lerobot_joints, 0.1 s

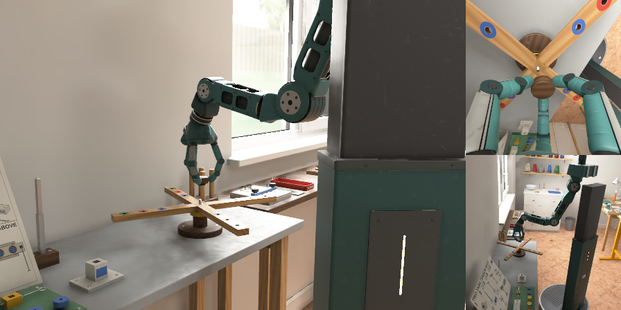R joints -47 17 86 -4 -71 -170, 375 317 152, -14 -6 -99, -79 -60 14, 33, tips 0 -25 151, 21 12 151, -21 12 152. Torso joints 811. Base. Camera -856 327 412, 98 -8 -16, -8 -100 1
{"j1.pos": -46.8, "j2.pos": 16.6, "j3.pos": 85.8, "j4.pos": -3.6, "j5.pos": -70.8, "j6.pos": -169.5, "grip.pos": 22, "thumb_x.pos": 0.0, "thumb_y.pos": -25.5, "thumb_z.pos": 151.3, "index_x.pos": 21.1, "index_y.pos": 12.2, "index_z.pos": 150.9, "middle_x.pos": -20.8, "middle_y.pos": 12.0, "middle_z.pos": 151.6, "t1.pos": 811.2, "forward.pos": 0.0, "left.pos": 0.0, "turn_left.pos": 0.0}

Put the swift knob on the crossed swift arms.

{"j1.pos": -46.7, "j2.pos": 16.6, "j3.pos": 80.1, "j4.pos": -3.2, "j5.pos": -63.9, "j6.pos": -170.0, "grip.pos": 12, "thumb_x.pos": 0.0, "thumb_y.pos": -18.3, "thumb_z.pos": 148.8, "index_x.pos": 11.2, "index_y.pos": 6.0, "index_z.pos": 146.8, "middle_x.pos": -11.8, "middle_y.pos": 5.0, "middle_z.pos": 146.6, "t1.pos": 811.2, "forward.pos": 0.0, "left.pos": 0.0, "turn_left.pos": 0.0}
